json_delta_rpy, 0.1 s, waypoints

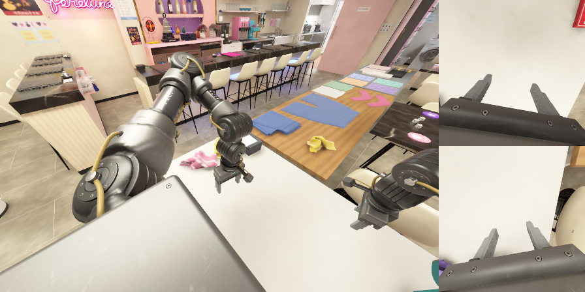R 607 -82 151, 14 -4 -99, 98 17 13, 60. L 354 305 147, 0 -1 -100, -99 16 0, 82. Base. Head 50 42. Camera 104 66 678, 48 57 -67, 77 -64 0

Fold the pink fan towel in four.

{"right": {"position": {"x": -0.3, "y": -0.8, "z": 0.1}, "rotation": {"roll": -0.4, "pitch": -0.4, "yaw": 0.5}}, "left": {"position": {"x": 20.4, "y": 64.8, "z": -0.8}, "rotation": {"roll": 0.2, "pitch": -0.2, "yaw": -11.1}, "grip": 0.79}, "base": {"forward": -0.7, "left": 0.0, "turn_left": 0.0}, "head": {"pan": -0.3, "tilt": 0.1}}
